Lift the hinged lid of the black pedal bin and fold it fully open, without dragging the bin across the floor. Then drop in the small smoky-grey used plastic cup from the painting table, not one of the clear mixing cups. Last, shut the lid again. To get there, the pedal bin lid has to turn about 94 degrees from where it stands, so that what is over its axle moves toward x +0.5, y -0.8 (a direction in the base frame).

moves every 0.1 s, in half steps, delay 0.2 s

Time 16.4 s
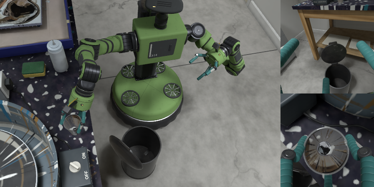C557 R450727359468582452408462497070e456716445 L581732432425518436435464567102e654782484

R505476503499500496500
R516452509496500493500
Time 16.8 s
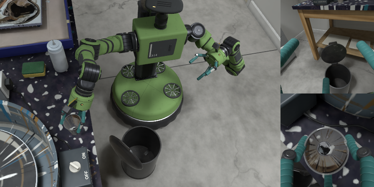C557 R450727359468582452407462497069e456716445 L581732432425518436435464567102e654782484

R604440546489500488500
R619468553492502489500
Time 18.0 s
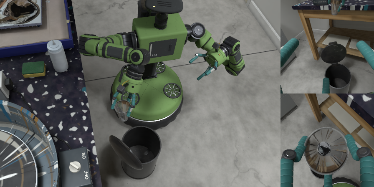C557 R498734380473577442405469504069e457712448 L581732432425518436435464567102e654782484

R572624532500502510500e546512466
R567628529500502510500e551514463
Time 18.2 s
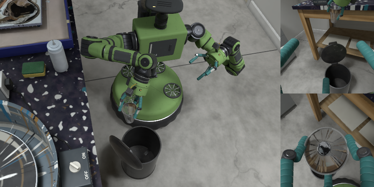C557 R505743383470575441406467505069e459713446 L581732432425518436435464567102e654782485

R561630528502502510500e557518461
R557632527502500510500
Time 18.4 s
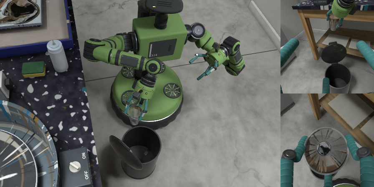C557 R511753385468574441407464506069e462714443 L581732432425518436435464567102e654782485

R550634526502500510500
R546638525502498510500
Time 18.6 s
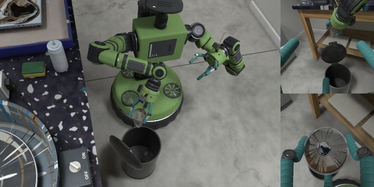C557 R516763388465573442408462507069e467715440 L581732432425518436435464567102e654782484

R541640522504498507500
R537642521503496505500
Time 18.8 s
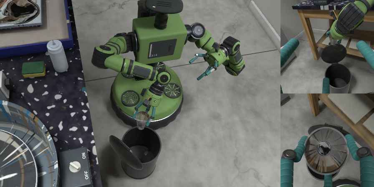C557 R520774390463572442409459507069e472718436 L581732432425518436435464567102e654782484

R532642518505496505500e557560461
R526644519505494503500e554566464
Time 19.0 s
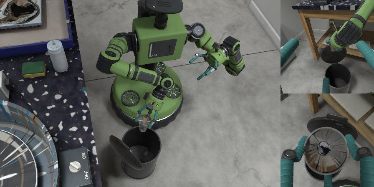C557 R523785392461572442410456506069e478722433 L581732432425518436435464567102e654782484

R520644518504492501500e544570468
R515646515506490499500e535576472
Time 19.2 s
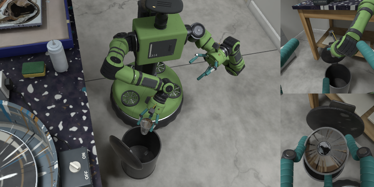C557 R526797393461572443411455504069e482727429 L581732432425518436435464567102e654782484

R509646514507488496500
R504646511507488494500
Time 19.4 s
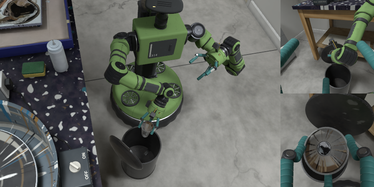C557 R527808394462572443411455502069e487732427 L581732432425518436435464567102e654782484

R500646510506486491500e494598483
R495646507508484488500e479608488
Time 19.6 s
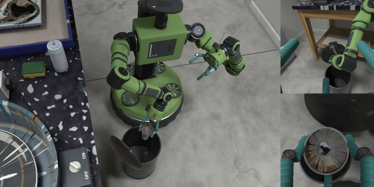C557 R528820395464574443411455499069e489739425 L581732432425518436435464567102e654782484

R491646504507480484500e460606494 Le500500502
R486644501508478480500e442608504
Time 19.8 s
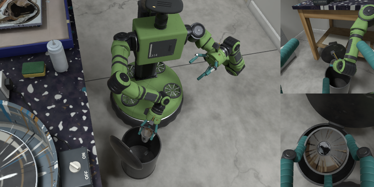C557 R528832396468576443410457495069e490746423 L581732432425518436435464567102e654782484

R485636497508478478500e439598511
R487622495507478476500e442580514
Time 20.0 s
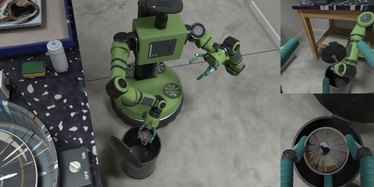C557 R527844396474578443409461489069e488755422 L581732432425518436435464567102e654782484

R490598492506482478500
R494572491503486483520
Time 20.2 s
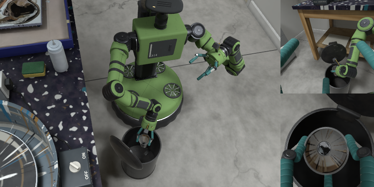C557 R526852396480580444407465484069e483763423 L581732432425518436435464567102e654782485

R497544495502490489500
hold
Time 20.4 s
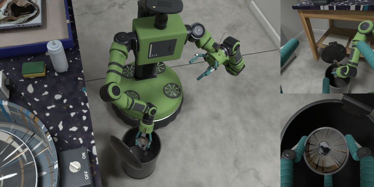C557 R526863395489583445406473477070e480769424 L581732432425518436435464567102e654782484

hold
hold
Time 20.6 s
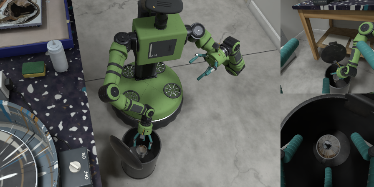C557 R525867395493583445406475475090e478772425 L581732432425518436435464567102e654782484

hold
hold
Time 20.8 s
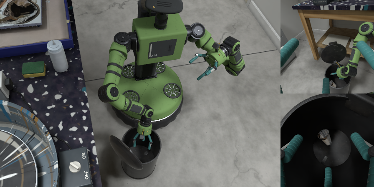C557 R525867395494583445406476474090e477772425 L581732432425518436435464567102e654782484

hold
hold
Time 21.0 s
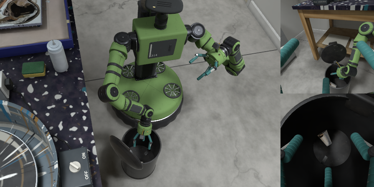C557 R525867395494583445406476474090e477772425 L581732432425518436435464567102e654782484

R502472498500506502500
R501442494501510504500
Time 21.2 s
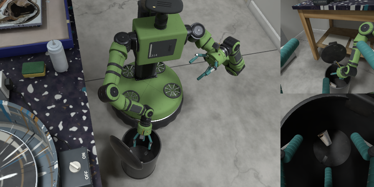C557 R525867395494583445406476474090e477772425 L581732432425518436435464567102e654782484

R503404487501518506500e502438491
R502380479504522509500e504420491
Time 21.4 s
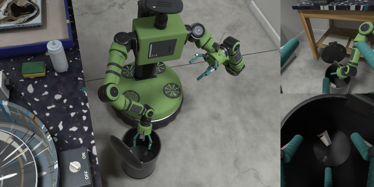C557 R525865395493583445406476475089e477772425 L581732432425518436435464567102e654782484

R502364469504526511500e511414492
R497358464504526511500e507412496
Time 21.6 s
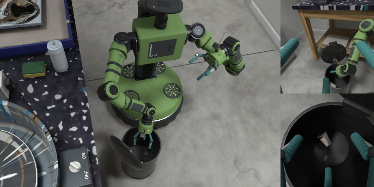C557 R525857394489583446405474480089e477768424 L581732432425518436435464567102e654782484

R489356459504526511500e504416501 Le500502498
R481358457504528511500e503418505
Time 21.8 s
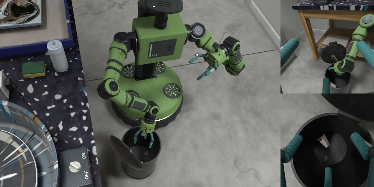C557 R526846391483583448405472486089e477761423 L581732432425518436435464567102e654782485

R470360455504528511500
R462360455504528511497
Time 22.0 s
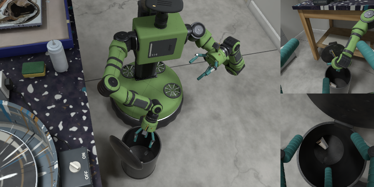C557 R525835388477583450405469493089e478754423 L581732432425518436435464567102e654782485

R450364457504528511500
R440368457504528511491
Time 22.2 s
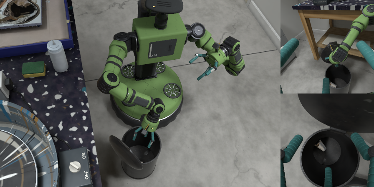C557 R522824384470583453406466500089e478748424 L581732432425518436435464567102e654782485

R427376456504526511500
R419388454502526512497
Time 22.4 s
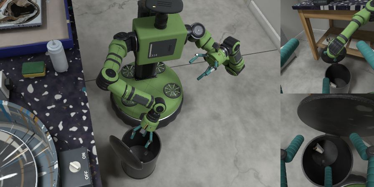C557 R518813381464583456407463507084e477743425 L581732432425518436435464567102e654782484

R413424453502526512500
R414466452502522510500
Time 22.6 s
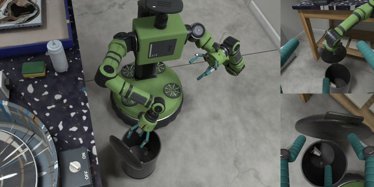C557 R513803377459582460409461513078e475738426 L581732432425518436435464567102e654782484

R435512463502516508500
R462542475501508504480
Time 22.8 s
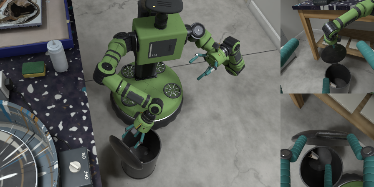C557 R506796373454581464411458519077e473736428 L581732432425518436435464567102e654782484

R483554487
R492550493
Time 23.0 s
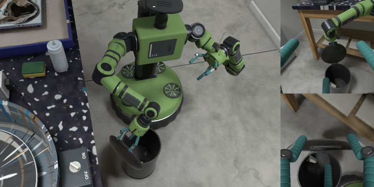C557 R500797370451580467413456523074e472736428 L581732432425518436435464567102e654782484

R497536496
hold
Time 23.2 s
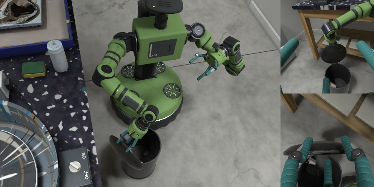C557 R499802369450580467413456523057e472739427 L581732432425518436435464567102e654782484

hold
hold
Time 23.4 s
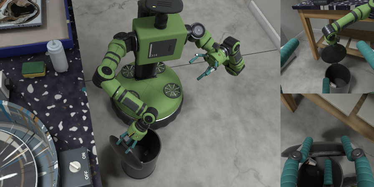C557 R499805369450580467413456523057e472740427 L581732432425518436435464567102e654782484

hold
R517498521498502502500e514488499
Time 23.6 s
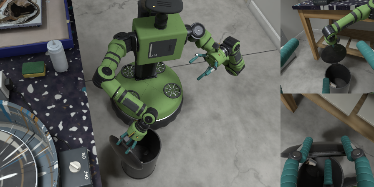C557 R499805369450580467413456523057e472741426 L581732432425518436435464567102e654782484

R535496542495504505500
R561498569491506506500
R580504590487508505500
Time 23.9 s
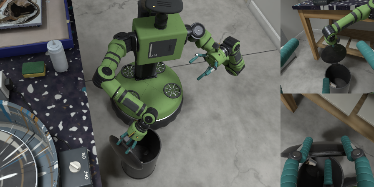C557 R499805369450580467413456523057e473741426 L581732432425518436435464567102e654782484

R588514600484508503500
R592526606482506502500
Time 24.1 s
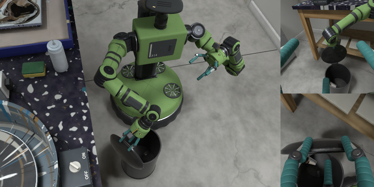C557 R504805374448578466415455526057e475739426 L581732432425518436435464567102e654782484

R591540604482502502500
R590552600480500502506
